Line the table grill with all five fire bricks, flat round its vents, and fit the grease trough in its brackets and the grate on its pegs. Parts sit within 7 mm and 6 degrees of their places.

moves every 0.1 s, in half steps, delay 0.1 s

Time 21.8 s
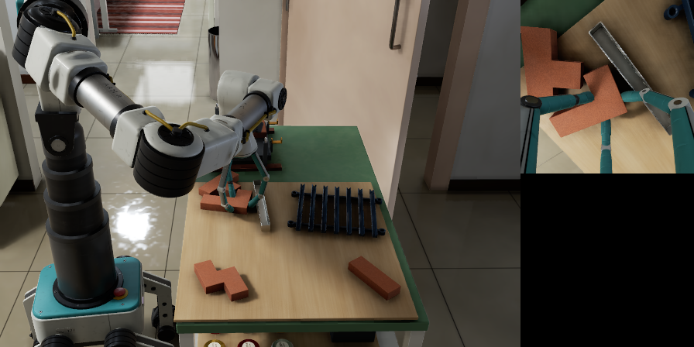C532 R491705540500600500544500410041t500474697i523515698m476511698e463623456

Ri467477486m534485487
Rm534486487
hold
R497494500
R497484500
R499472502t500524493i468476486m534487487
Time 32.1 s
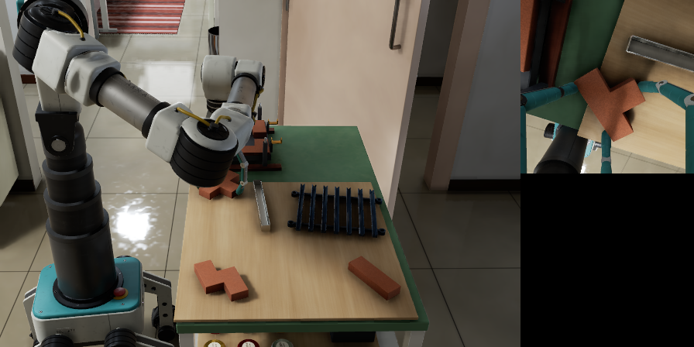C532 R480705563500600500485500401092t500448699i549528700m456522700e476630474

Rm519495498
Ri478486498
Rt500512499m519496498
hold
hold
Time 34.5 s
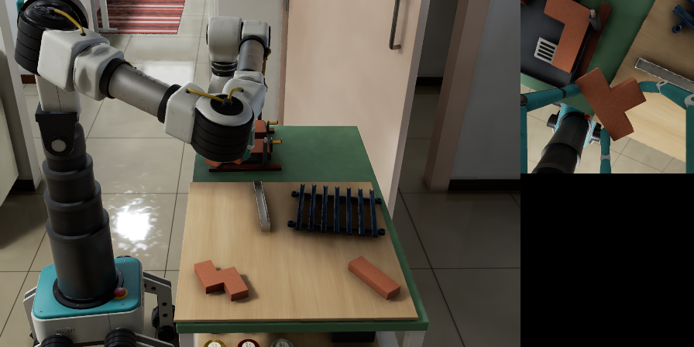C532 R484681576500600500504500400089t500451699i549529700m459520699e488620491

R544474650500438500500i477485497m517496497
R544488647500438500500
R539500633501444498500
R534510614501452498500
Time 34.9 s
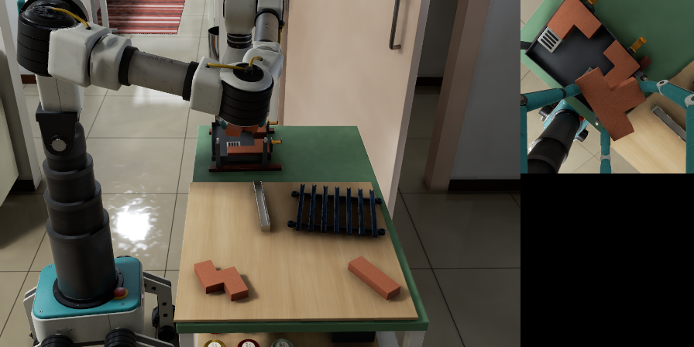C532 R492677601499600499539500408088t500451699i550529700m460520699e494617516

R524516581502468497500
R514518548502480497500
R504512521
R500504507501496498500
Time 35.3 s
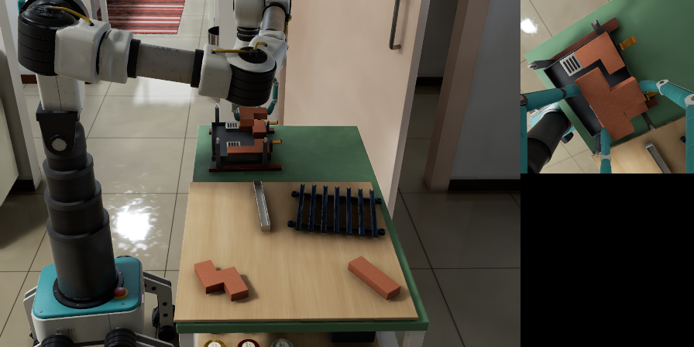C532 R497681614500600500556500417088t500451699i550529700m460520699e495618526

hold
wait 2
Ri477485497m516497498
R498496503498502499500
R496502505498504499500
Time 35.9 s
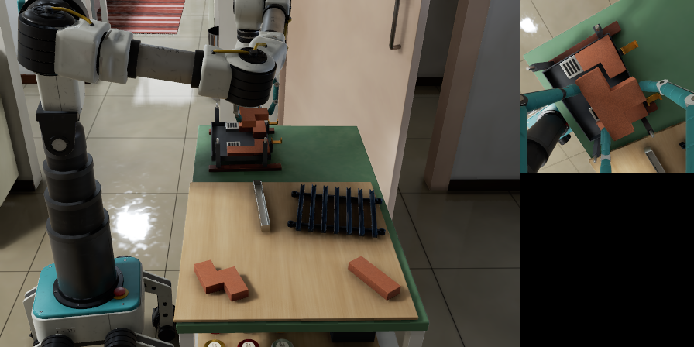C532 R497681614500600500556500417089t500451699i550529700m460521699e495618526

R496510505i475486497m515494498
R496524505
R496536502
R497544500
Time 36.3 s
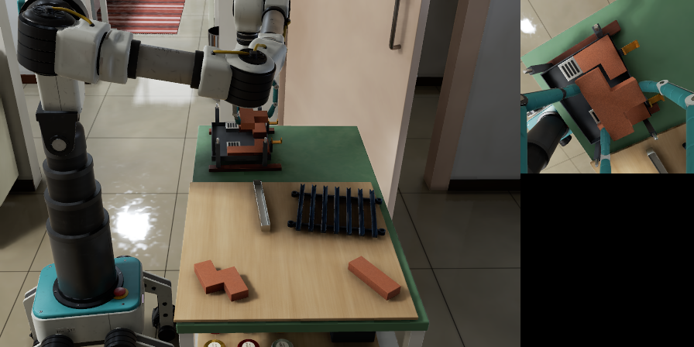C532 R497685615500600499555499416088t500451699i549529700m459520699e494619527

R497546500
R499540502i477485498m517496498
R499534502
R499524502
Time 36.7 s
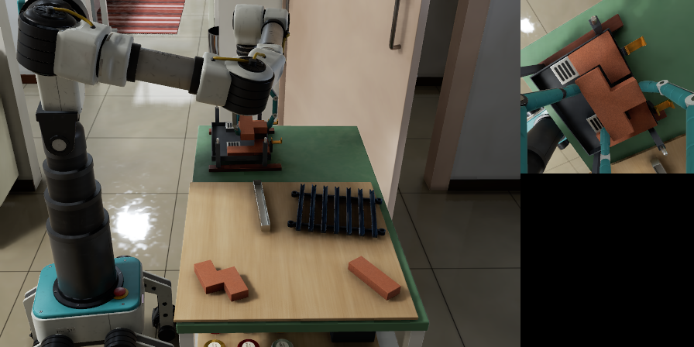C532 R497693615500600499555499416088t500451699i550529700m459520699e493623526

R496520502
R497516500
R497514500
R499512502
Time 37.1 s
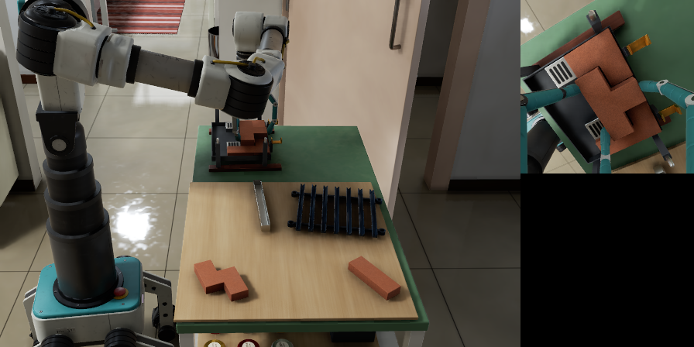C532 R496697615500600499555499417088t500451699i550529700m459520699e493625526

R499510502
hold
hold
hold
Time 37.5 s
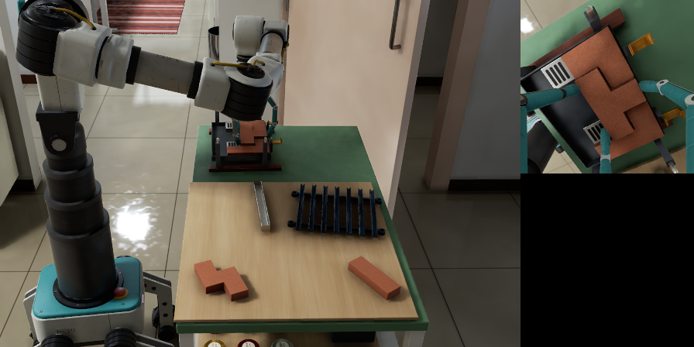C532 R497698615500600499555499417088t500451699i550529700m459520699e493626526

R496500502t500509500i483488499m513497499
Rt500503500i494496500m504499500
Rt500499500i500501500m499500500
R499498502t500499500i500501500m498500500
R498492499t500498500i500501500m498501500
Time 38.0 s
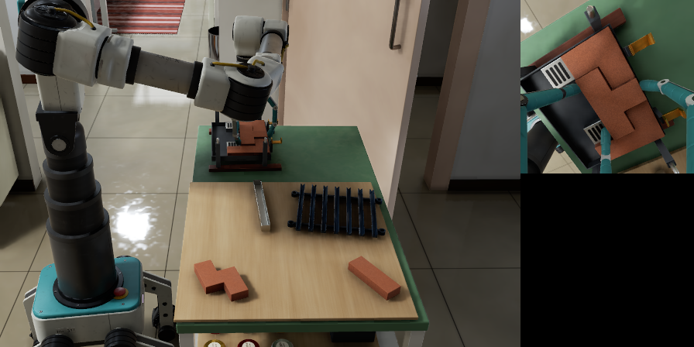C532 R497699615500600499555499417091t500450699i552530700m459520699e493626526

R498480496501502498500t500500501m504501501
R494454478501506498500m510498501
R492428454500510500500t500504500i496497500m505500500
R487410415500518500500t500513498i484491499m513494497
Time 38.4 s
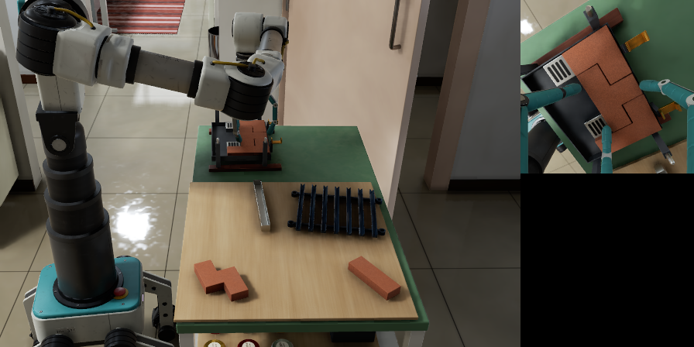C532 R496693612501600500553500415086t500450700i551530700m465520700e493623523

R482406378500524500500t500504500i497498500m503499500
R481420354500530500500t500506501i497498500m503498501
R478442345499532502500t500504501i497498500
R478466342499532502500t500505500i490494500
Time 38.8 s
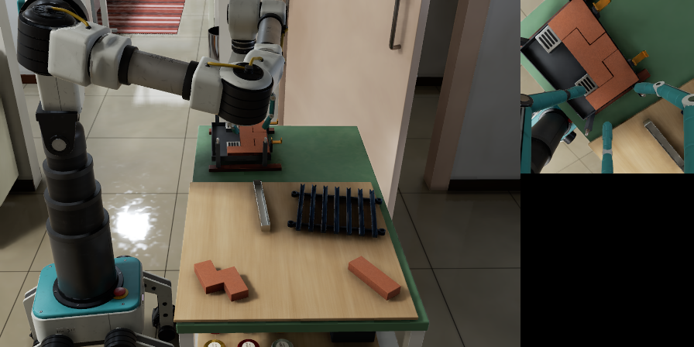C532 R493679589501600501539500408071t500460700i543525700m470518700e491617501

R478484342499532502500t500505500i490494500
R476494341499532502500t500501500i495497500m501499499
R476498341499532502500t500510498i491495498m511493497
R478498342497532500500t500502500i498499500m500500499
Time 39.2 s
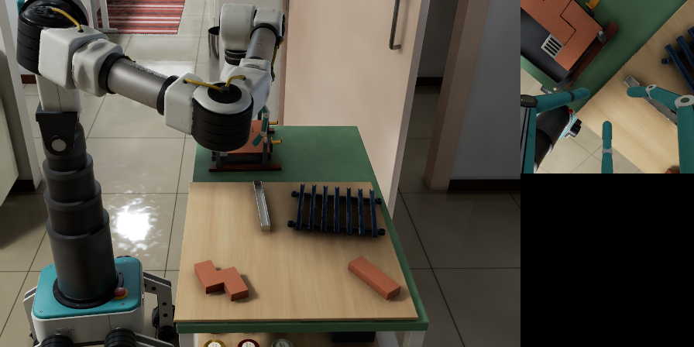C532 R490677562501600501521501402057t500465699i533519699m473515699e480616474

R478498342497532500500t500502500i498498500m500501500
R476498343497532500500t500496501i500500501m494504502
R476498343499532502500m497502501
R478498342499532502500
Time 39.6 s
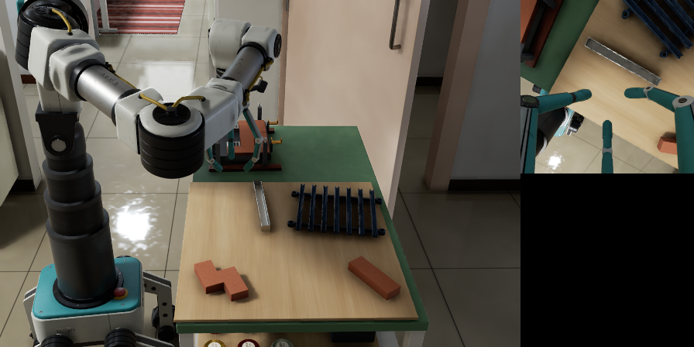C532 R486677534501600500502500400056t500466699i531518699m471517700e459613450

R478498342499532502500
R478506342499534502500
R478518342499534502500
R479542343500532500500
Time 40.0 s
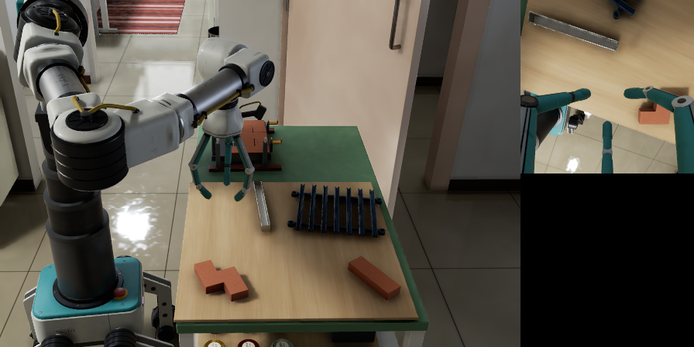C532 R483679507500600500482500402057t500465699i530518699m470517700e432605434

R478564345498532499500
R479578356498530499500
R480578374497526500500e414470487
R487560412498518499500
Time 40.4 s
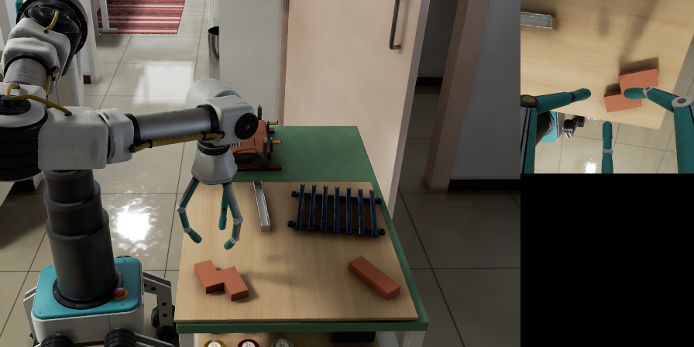C532 R480691481500600500465500406057t500465699i530518699m470517700e411598429

R492538448498510499500
R495516476
R498506493
hold
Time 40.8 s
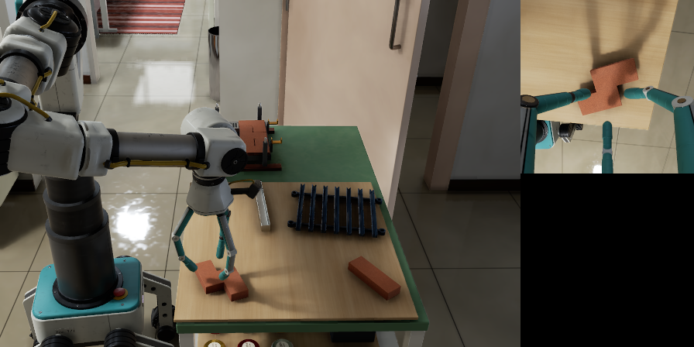C532 R479696474500600500461500408057t500465699i530518699m470517700e407597429

R498498503500500500500
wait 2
R499502504
R499510504
R499522504
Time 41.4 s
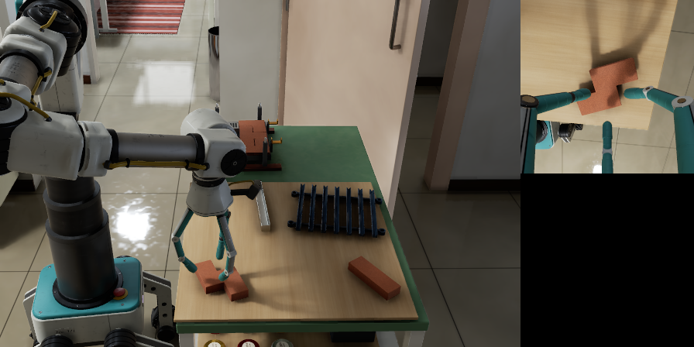C532 R479696474500600500461500408057t500465699i530518699m470517700e407597429

R499528504502502501500
R499530504
R498528503t500503500i498499500m502498500
R499524502t500508500i493496500m507496500
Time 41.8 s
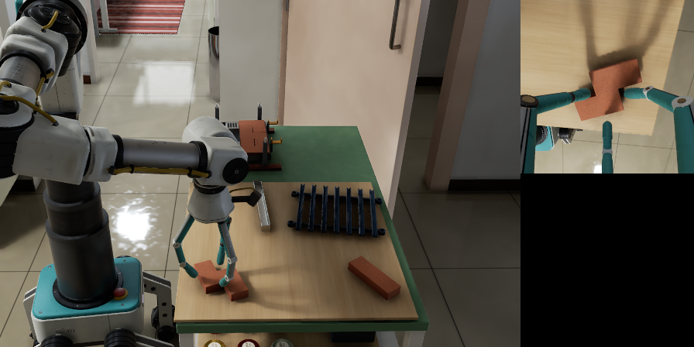C532 R479701475499600501460500408057t500465699i530518699m470517700e409598429

R499516502t500512500i490494500m511494500
Rt500501500i498499500m502499500
Rt500506498i492495498m508495497
Rt500513496i482489494m518489494
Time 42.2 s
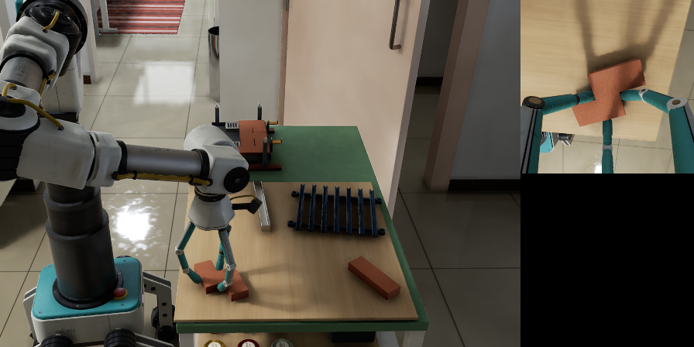C532 R479704475500600501460500408045t500472700i525515700m475514700e410598429

Rt500521494i474485491m525485491
Rt500520494i476486491
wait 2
R498490503i477485492
R498480503
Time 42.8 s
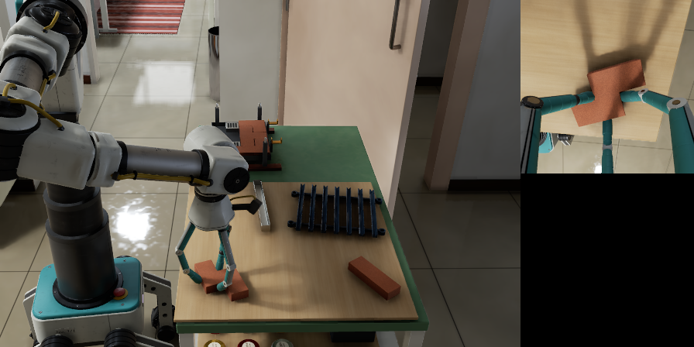C532 R479704475499600501460500408040t500474698i523514699m477513699e410598429

R498452509
R499426522
R497402553498502499500
R496394590498506499500
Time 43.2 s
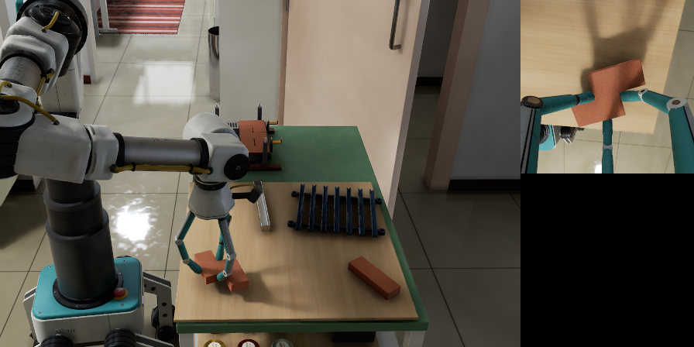C532 R479695478500600501460500408040t500474698i523514699m477514699e409597429

R498396624498508499500
R497406649500510500500
R496430660500510500500
R496456663500510500500e643546544
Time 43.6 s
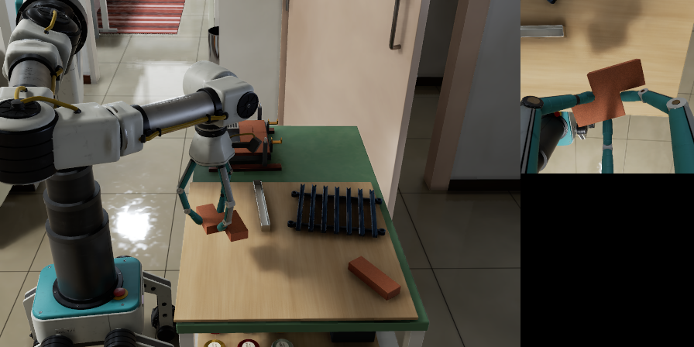C532 R479679501500600500455500411040t500474698i523514699m477514699e424602432

R496478663500510500500e653546560
R496490663500512500500e657544578
R495494665500512500500i477484491m523484491e657544595
R495496665500512500500e652538611
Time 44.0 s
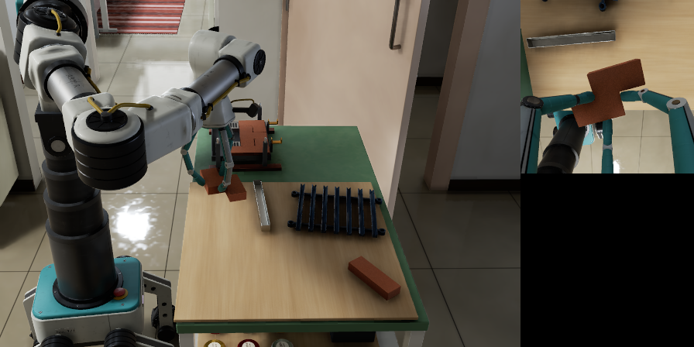C532 R479677528500600500449500414040t500474698i523514699m477513699e452611445

R495496665501510498500
R495496665501510498500
R493496664503510500500
R493496664502512501500
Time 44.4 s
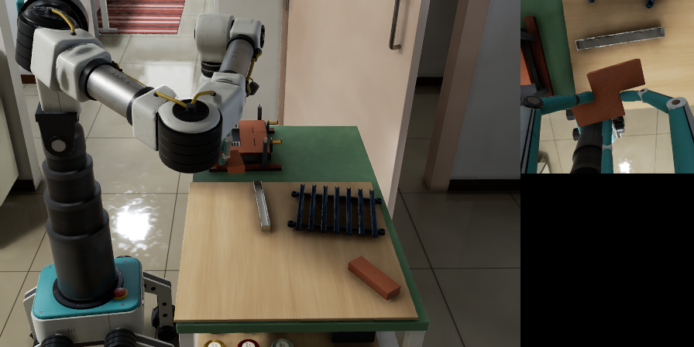C532 R478677556500600500444500417040t500474698i523514699m477513699e476617469

R493496664501512498500
R495496665501510498500
R495496665501510498500e560482659
R495494665501510498500e548468658
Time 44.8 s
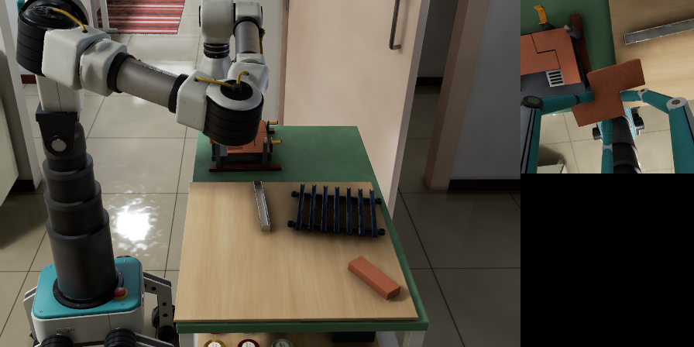C532 R478677584499600500439499421040t500474698i523514699m477513699e490619498

R496494663501512498500e535468655
R494496659501510498500
R494502646501510498500
R496508628501508498500
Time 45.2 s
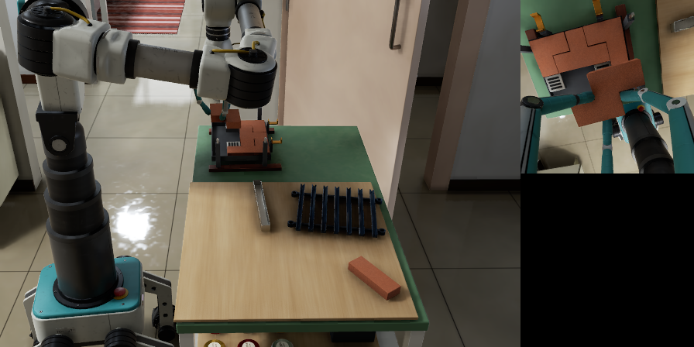C532 R477677611500600499434499425040t500474698i523513699m477513699e495615525

R496516590
R497518556501504498500
hold
R497504508
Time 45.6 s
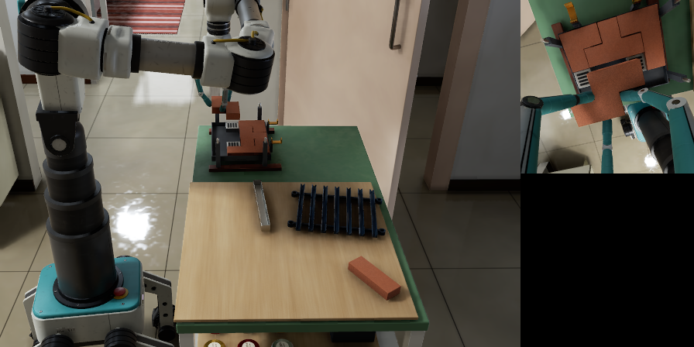C532 R477680623500600499432499427040t500474698i523513699m477513699e494616537

hold
hold
R499502504501500498500t500518495i477484491m522484492
R501510506
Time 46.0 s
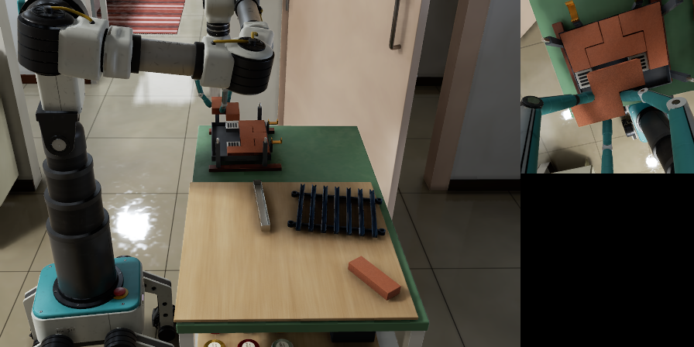C532 R477681623500600500432500427040t500473698i523513699m477513699e494616537

R501526506
R499538504
R498546503
R496548502500502500500
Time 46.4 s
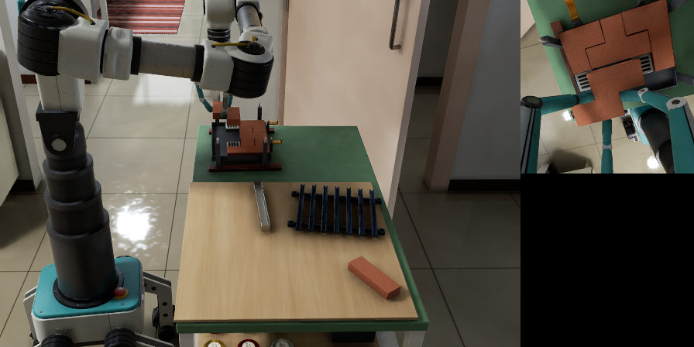C532 R478687624500600500432500427040t500473698i523513699m477513699e494619537

R496542502
R499536502
R497526500
R497520500
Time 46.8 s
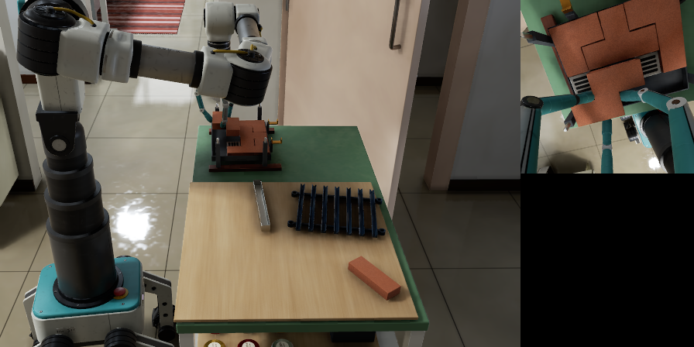C532 R477694624500600500431500428040t500473698i523513699m477513699e493623536

R499516502
R498516503
R498514503
R496512502
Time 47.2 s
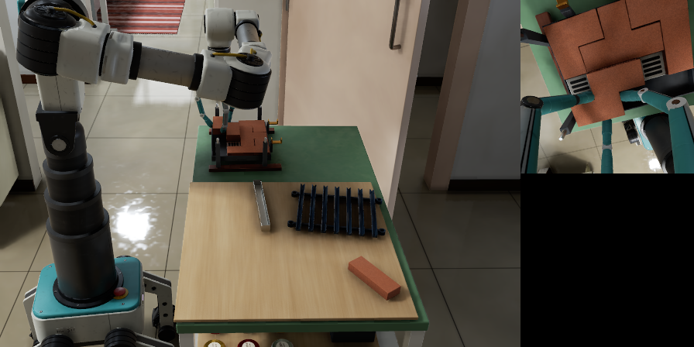C532 R477697624500600500431500428040t500473698i523513699m477513699e492625536

R497506500
hold
R499498502
Ri478483491m522484492
hold
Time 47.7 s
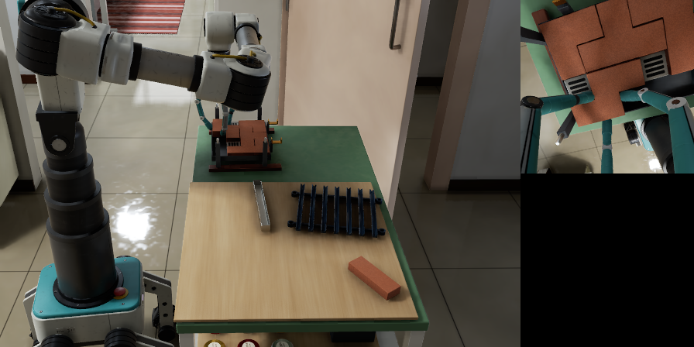C532 R477699624500600500431500428040t500473699i523513699m477513699e492626536

hold
Rt500516496i481486492m518486493
R498498499t500511497i486490495m512490496
R498500499t500504499i495497499m504497499
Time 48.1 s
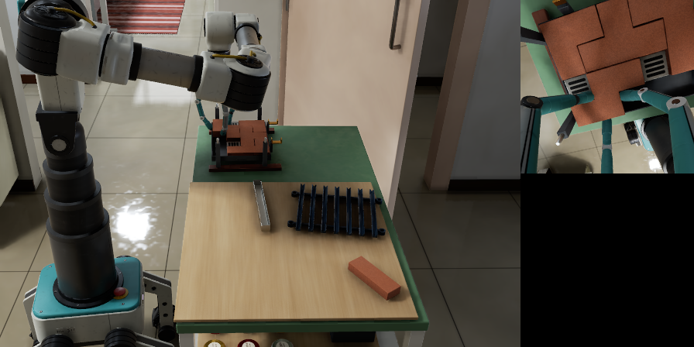C532 R477699624500600500431500428041t500472699i524513699m477512699e492626536

Rt500500499i501500500m500501500
Rt500499500i501501500m499501500
Rt500499500i501501500m499502500
R499492502t500499500i501501500m498502500
